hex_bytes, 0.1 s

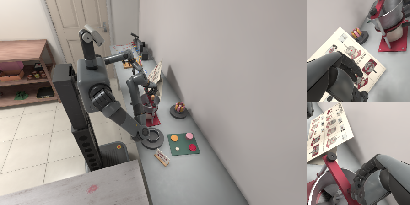R 33 758 915, 4 100 1, 73 -4 68, 14, tips 18 31 123, 25 63 124, 6 61 125, -13 56 121. L -91 831 1244, 0 100 0, -91 0 42, 32, tips 17 -22 123, 26 -71 124, 6 -71 124, -15 -72 121. Base. Camera 1023, 6 68 73, 100 -8 0

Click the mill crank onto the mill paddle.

8017FA80E800800800FFF800800800800800800800800800800800800800800800800800800AA2800800800800800800800800800800800800800800800
